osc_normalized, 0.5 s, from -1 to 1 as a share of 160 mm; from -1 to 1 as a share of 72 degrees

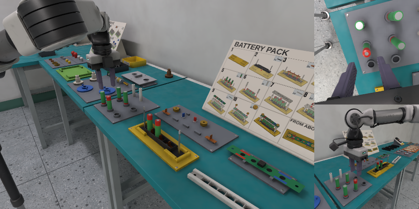R 581 91 116, 1 -1 -100, 96 29 0, 38. Base. Camera 506 -689 409, 30 84 -45, 94 -34 -1

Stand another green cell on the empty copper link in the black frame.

[-0.010, 0.023, -0.052, 0.000, 0.000, 0.000, 0.31, 0.000, 0.000, 0.000]
